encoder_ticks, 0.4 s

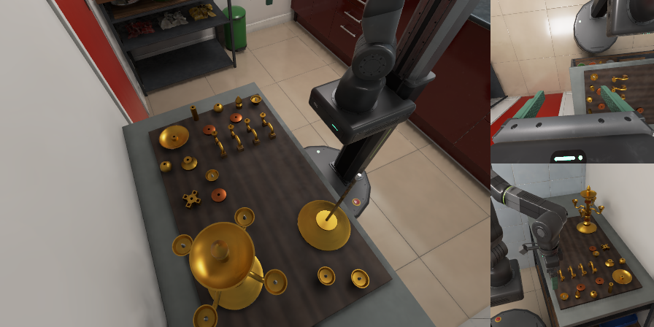R joints 44 13 86 0 81 -44, 297 -323 1220, 0 0 -100, 0 100 0, 110. Torso joints 536. Base. Camera 686 476 1581, -18 -51 -84, -92 40 -4
2552,2193,3025,2048,2975,1544,110,536,0,0,2048

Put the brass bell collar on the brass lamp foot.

2460,2242,3030,2023,2975,1771,76,536,0,0,2048
